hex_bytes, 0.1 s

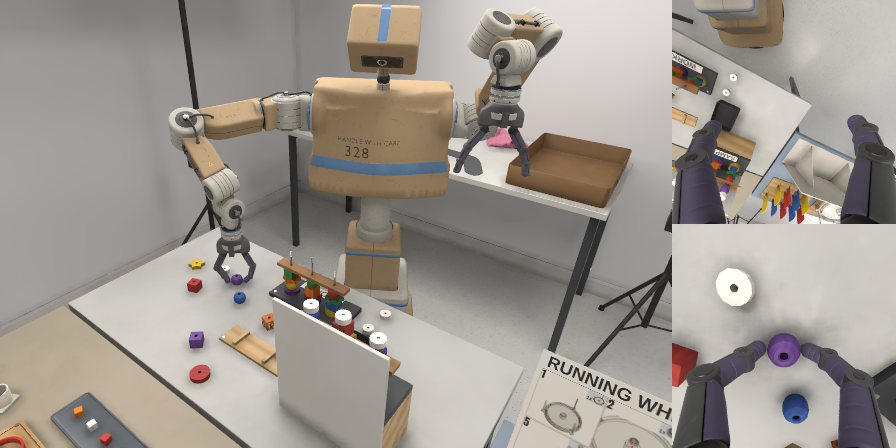R -282 811 1101, 0 100 0, 100 0 6, 36, tips 0 -27 146, 0 25 146. L 351 392 951, 0 100 -3, 100 0 -10, 126, tips 0 75 146, 0 -74 147. Base. Camera 1630, 1 49 87, 100 -1 0

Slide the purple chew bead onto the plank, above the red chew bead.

800800800800800800E098007F17EF8007FF7EE800800800800800800000800800800800800800800800800
